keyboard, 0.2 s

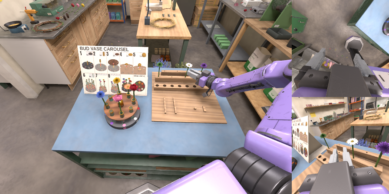R 270 485 607, -58 17 80, 81 1 59, 18. L -543 194 49, 0 100 0, 92 0 38, 94. Base. Head -23 50. Camera 636, 0 76 65, 100 0 0

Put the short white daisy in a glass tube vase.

R> d12 f13 w10 e3
